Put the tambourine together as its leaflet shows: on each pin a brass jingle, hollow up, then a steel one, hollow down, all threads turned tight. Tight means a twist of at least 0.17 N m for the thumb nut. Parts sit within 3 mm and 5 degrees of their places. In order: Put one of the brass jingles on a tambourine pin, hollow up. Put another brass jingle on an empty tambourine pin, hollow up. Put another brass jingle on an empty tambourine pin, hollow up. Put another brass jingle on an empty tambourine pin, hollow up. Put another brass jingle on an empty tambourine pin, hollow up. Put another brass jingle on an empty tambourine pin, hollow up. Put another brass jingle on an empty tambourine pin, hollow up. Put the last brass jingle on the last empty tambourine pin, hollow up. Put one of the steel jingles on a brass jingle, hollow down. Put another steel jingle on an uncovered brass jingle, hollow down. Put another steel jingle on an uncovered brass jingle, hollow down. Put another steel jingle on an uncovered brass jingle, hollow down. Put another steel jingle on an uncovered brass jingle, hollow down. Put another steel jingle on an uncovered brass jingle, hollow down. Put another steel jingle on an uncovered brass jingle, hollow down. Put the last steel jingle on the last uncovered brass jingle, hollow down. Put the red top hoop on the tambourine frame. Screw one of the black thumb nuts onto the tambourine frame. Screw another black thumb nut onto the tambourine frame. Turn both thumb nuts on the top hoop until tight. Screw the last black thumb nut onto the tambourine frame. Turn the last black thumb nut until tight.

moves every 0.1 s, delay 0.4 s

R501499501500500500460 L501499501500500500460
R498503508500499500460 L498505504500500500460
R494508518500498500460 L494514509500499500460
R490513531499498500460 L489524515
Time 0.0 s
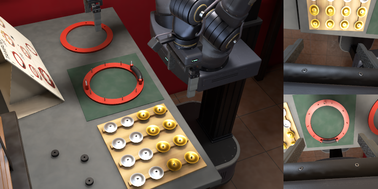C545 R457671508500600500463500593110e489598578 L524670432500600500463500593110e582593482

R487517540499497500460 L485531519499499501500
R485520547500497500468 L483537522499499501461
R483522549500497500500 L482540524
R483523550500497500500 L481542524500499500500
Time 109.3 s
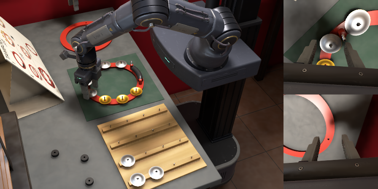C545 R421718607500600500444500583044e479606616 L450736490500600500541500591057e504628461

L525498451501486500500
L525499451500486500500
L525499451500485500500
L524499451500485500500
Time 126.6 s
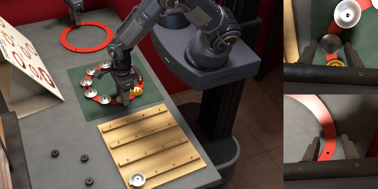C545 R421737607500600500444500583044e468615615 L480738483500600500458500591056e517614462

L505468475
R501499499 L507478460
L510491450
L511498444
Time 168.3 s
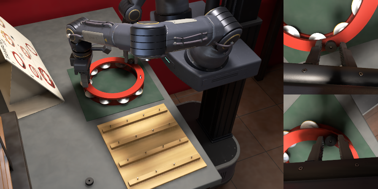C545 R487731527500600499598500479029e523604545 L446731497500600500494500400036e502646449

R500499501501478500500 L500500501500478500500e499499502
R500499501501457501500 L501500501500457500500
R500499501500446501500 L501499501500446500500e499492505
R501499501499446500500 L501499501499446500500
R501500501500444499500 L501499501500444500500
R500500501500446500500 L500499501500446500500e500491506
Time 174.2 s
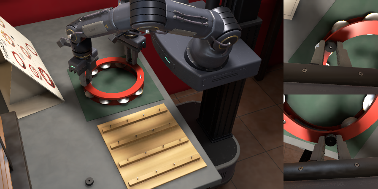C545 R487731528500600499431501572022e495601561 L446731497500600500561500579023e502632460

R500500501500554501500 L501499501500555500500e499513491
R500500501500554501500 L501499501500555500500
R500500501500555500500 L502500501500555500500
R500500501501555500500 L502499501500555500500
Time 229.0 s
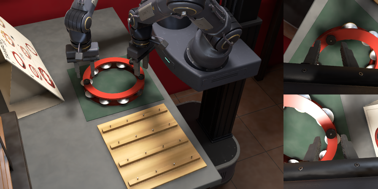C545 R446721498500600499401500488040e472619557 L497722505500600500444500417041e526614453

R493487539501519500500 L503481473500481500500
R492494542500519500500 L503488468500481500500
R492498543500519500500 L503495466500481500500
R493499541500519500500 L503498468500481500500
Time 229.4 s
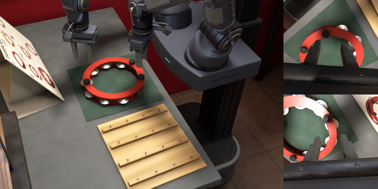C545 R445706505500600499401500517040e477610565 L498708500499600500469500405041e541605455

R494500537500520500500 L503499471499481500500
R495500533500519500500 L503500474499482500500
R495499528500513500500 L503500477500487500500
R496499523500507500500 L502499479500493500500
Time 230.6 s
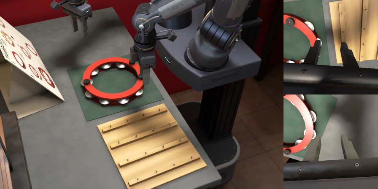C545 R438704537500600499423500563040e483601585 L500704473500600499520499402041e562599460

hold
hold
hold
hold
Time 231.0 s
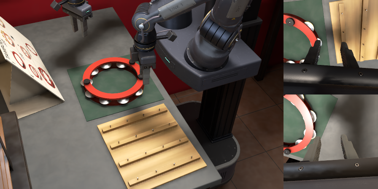C545 R439704537500600499423500563040e483601585 L500704473500600499520499402041e561599460

hold
hold
hold
hold
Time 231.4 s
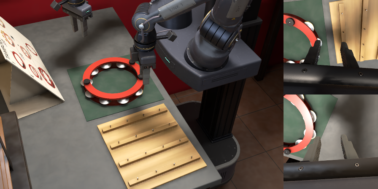C545 R439704537500600499423500563040e483601585 L500704473500600499520499402041e561599460

done
